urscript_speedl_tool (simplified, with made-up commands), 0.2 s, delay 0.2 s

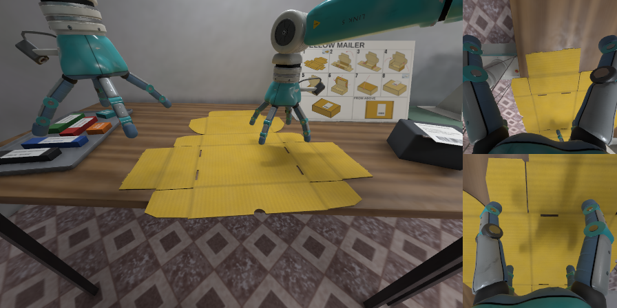R 126 193 400, 1 100 0, -64 0 -77, 126, tips 0 -76 121, 80 0 119, 0 81 119, -81 0 119. L -206 114 274, 0 100 0, -68 0 74, 126, tips 0 95 108, 95 0 109, 0 -95 109, -95 0 109. Base. Head 2 34. Camera 1029, 0 56 83, 100 0 0

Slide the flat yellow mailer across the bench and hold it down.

right: speedl(in_tool([0.000, 0.000, 0.000, 0.00, 0.00, 0.00]), a=5)
right: rq_move(51)
right: set_thumb([0.000, 0.121, 0.036])
right: set_index([-0.152, 0.000, 0.030])
right: set_middle([0.000, -0.153, 0.027])
right: set_ring([0.153, 0.000, 0.027])
left: speedl(in_tool([0.000, 0.000, 0.000, 0.00, 0.00, 0.00]), a=5)
left: rq_move(0)
left: set_thumb([0.000, 0.000, 0.000])
left: set_index([0.000, 0.000, 0.000])
left: set_middle([0.000, 0.000, 0.000])
left: set_ring([0.000, 0.000, 0.000])
set_base([0.000, 0.000, 0.00])
set_head([0.00, 0.00])
